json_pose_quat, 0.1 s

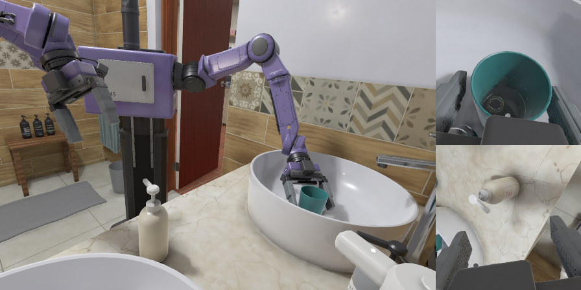R 548 59 271, 26 44 -86, -19 -85 -49, 94. L 512 594 81, 87 0 -50, 0 -100 0, 94. Camera 1003 278 413, -94 9 -34, 6 99 8
{"right": {"position": [0.548, 0.059, 0.271], "rotation": [0.245, -0.956, 0.126, -0.105], "gripper": 0.094}, "left": {"position": [0.512, 0.594, 0.081], "rotation": [0.001, 0.866, 0.003, 0.500], "gripper": 0.094}}

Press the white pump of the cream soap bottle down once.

{"left": {"position": [0.505, 0.594, 0.111], "rotation": [-0.001, 0.868, 0.001, 0.497]}}
